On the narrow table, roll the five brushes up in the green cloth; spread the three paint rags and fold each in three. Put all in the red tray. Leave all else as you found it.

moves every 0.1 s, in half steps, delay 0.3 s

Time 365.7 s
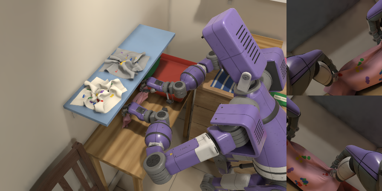C547 R489769510441575529433434533000t516543623i521555625m504553624r488550622e591739538 L469769470442575533565567464000t517455622i521441626m504443624r487447622e504732372

R533526482 L532526483499500498500
R533524485499500498500 L532524483499500498500e506508491
R533520485498500497500 L535520484498500497500e505504492
R532518483500502496500 L535516484498500497500
R533516482500500496500 L533516482498500497500
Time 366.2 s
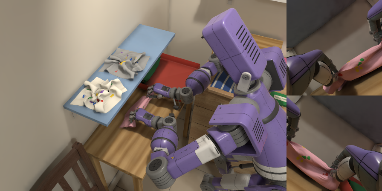C547 R499776505442576528432435534000t516543623i521555625m504553624r488550622e595743537 L478776466444576532567565463000t517455622i521441626m504443624r487447622e507736369

R533516482497500495500e510506501 L532516483497500495500
R532514483497500495500e510504501 L533516485497500495500
R531512486498500497500e509506499 L533514485498500497500
R529512487499500494500 L528512485497500495500
R527512486498500492500 L527510486496500493500
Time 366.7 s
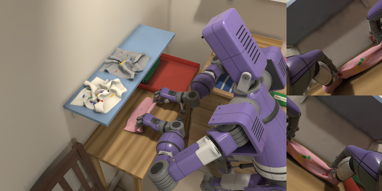C547 R508781500445579527429439535000t516543623i521555625m504553624r488550622e599746537 L487781461446579530569561462000t517455622i521441626m504443624r487447622e509738367

R525510487497500495500 L523510488497500495500
R522508489497500495500 L522510489497500495500
R512504493 L512506493
hold
L500500500
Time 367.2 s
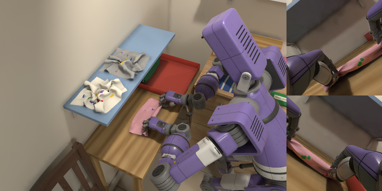C547 R515784496449582525427443536000t516543623i521555625m504553624r488550622e602748537 L495784457450582528572557460000t517455622i521441626m504443624r487447622e511740365

hold
R500500500499500498500 L501498502499500498500
R502500499495502491500t501510496i499491497m500499499r500502500 L502498499495498491500t500493497i499509496m500503499r500499500e491488505
R503500498491502482500t499500500i499498499m500503501r500506500 L503498498491496482500t499504501i500503499m500499500r500495500
R505498497489502478500t499490501i500506500m500509501r500511500 L504498500488496477500t498512503i500497500m500495501r500491500
R505496497488502477500t499493502i500503500m500505501r500507500 L506498499488496477500i500498500m500496501r500494500
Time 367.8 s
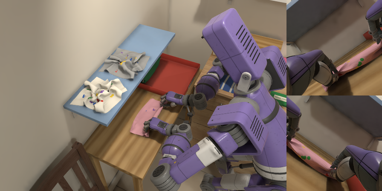C547 R517784495450583524425445537000t516543623i521555625m504553624r488550622e602749537 L496785456451583527573556460000t517455622i521441626m504443624r487447622e511740365

R507496496490500480500t500489501i500508500m500508500r500509500e487484506 L508498498490498480500t499513501i500493500m500493500r500492500
R510498496492500484500t500496500i500503500m500502500r500503500e490484506 L509498495491498485500t500504500i500498500m500499500r500498500
R510498496493500485500t500493500i500507500m500507500r500507500 L510496494492500486500t500506500i500494500m500495500r500494500
R510496496493500485500t500498500i500502500m500502500r500502500 L511496495493500485500t500502500i500498500m500498500r500498500
R509496495493500485500t500493500i500506500m500507500r500507500 L509496495493500485500t500507500i500493500m500492500r500493500
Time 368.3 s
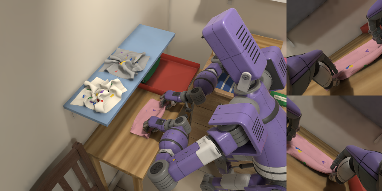C547 R519784494468593516417464543014t515532624i521562625m504562625r488562622e599746538 L499785455469594516583535457017t515469624i521437625m504437625r487436622e508737366

R507496496492500484500t500493500i500506500m500506500r500506500 L507496496493500485500m500494500
R502486499492500486500 L501486497492500486500
R501478502493500488500 L497476499493500488500
R499474503494500487500r500501500 L496474498494500487500
R496474505495500489500t500501500 L493476497494500487500m500501500
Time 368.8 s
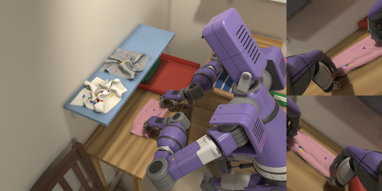C547 R522784493481598510413478545029t515525624i521569625m504569625r488569622e597743539 L501784454480598510587522456031t515476624i521430625m504430625r487430622e507734366

R483486510495500491500t500501500 L481486500495500491500e491476501
R468498517496500493500r500499500 L466496506496500493500m500499500r500501500
R456502524496500493500t501505499i500497500m500499500e483484499 L454502509496500493500t501495500i500502500m500501500
R451504527496500493500t500501500i500498500m500498500r500498500e480482498 L448504511499500494500t500498500m500502500r500502500
R444504532499500494500t500505500i500497500 L440504513499500494500t501495499i500503500
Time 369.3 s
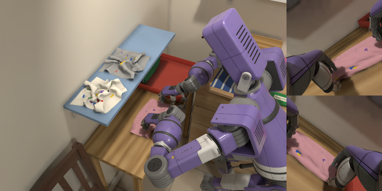C547 R520778494492600504411491546033t515523624i521571625m504571625r488572622e595739540 L499778453492600504589509455033t515477624i521429625m504429625r487428622e505728367

R439506535499500494500t500500501i500499500r500498500 L435504516497500495500t500501500i500501500
R434506538497500495500t500502500i500498500m500499500 L433506517497500495500t500497500i500502500r500501500
R436506537498500497500t500498500i500501500 L433508517497500495500t500502500i500500501m500501500
R461504521499500498500i500501500 L459504509t500501500i500499500
L488500503i500499500
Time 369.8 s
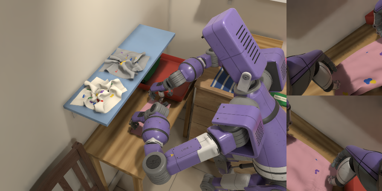C547 R505779503499600501411499546027t515527624i521568625m504569625r488569622e589735538 L483779457498600501589502455027t515473624i521432625m504431625r487431622e503726369

hold
hold
R498508504500504500500t500501500i500498500m500499500r500499500 L491508508500498500500t500499500i500503500m500502500r500502500
R495514508500508500500t500505499i500497499r500498500 L483514515499494498500t500497500m500501500r500504500
R497516507499510498500t500502500i500498500m500498500 L482516516499492498500t500499500m500502500r500503500
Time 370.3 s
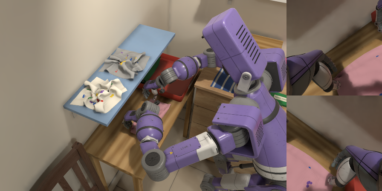C547 R498780507500600500411500546029t515525624i521569625m504568625r488569622e584735536 L476780459500600500589500455028t515474624i521431626m504432625r487431622e502726372

R499516505499508498500t500505499i500498500m500499500e496500498 L485516514500494500500t500498500i500502500m500501500r500502500e495502519
R499516503500506500500t501512497i500494499m500497499 L493516507t501490498i500507498m500503499r500501500
R498514501t500501500i500499500m500499500 L498514501t500500501i500501500m499500500
R500516500500500500500t500495501i500502500 L500516500t500494499i500504499m500502500
R500516500i500503501 L500514500500498500500t499503501i500498501m500501501
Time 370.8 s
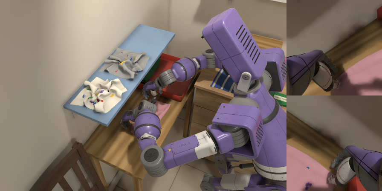C547 R497784508501600499414501552021t515530624i521565625m504567625r488567622e584736535 L472784462501600499591499459022t515472624i521435625m504434625r487435622e501727376

R500512500 L500512500
R500508500 L500510500
R500506500 L500508500
R500506500t500502500i500498500m500498500r500497500 L502506499t500501500i500501500m500501500r500503500
R502504499t500503500i500497499m500499500r500494500 Lt501495499i500503499m500502499r500507500
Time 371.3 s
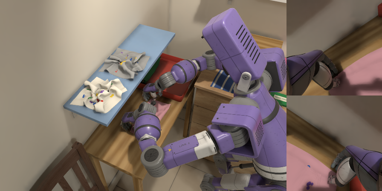C547 R497788508501600499415501552023t515528624i521566626m504566625r488567622e584737534 L472788462501600499591499460018t515469624i521437625m504436626r487435622e502729377

R503504498t501509498i500494498m500498499r500494500 L502506499t500499501i500503500m500503500r500502500
Rt500503500i500497500m500497500r500498500 L503506498t500498500i500502500m500501500r500504500
R502504499i500500501m500499500r500498500 Lt501492498i500505499m500503499r500503500
R503502498t501508498i500496499m500498500r500498500 Lt500498500i500503500m500503500r500501500
R504502500t502517494i499490496m500495498r500497500 L501506497t501496499i500502499m500502499r500503500
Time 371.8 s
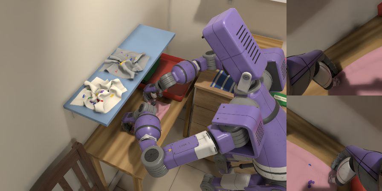C547 R498788508501600499415501552017t515531624i521562624m504564625r488561622e584738534 L472788462501600499591499460014t515467624i521439625m504438625r487440622e502729377

R504502500t502518493i499489496m500494498 L503504498t500502501i500500501m500501500r500501500
Rr500498500 Lt500499501i500503500m500504500r500504500
R503502498t501510496m500497500 L503504498r500506500
R503502498i500492498r500498500 Lt500498501i500505500m500504500
Rt502510496i500491497m500497499 L501506497t500498501i500504500m500504500r500506499
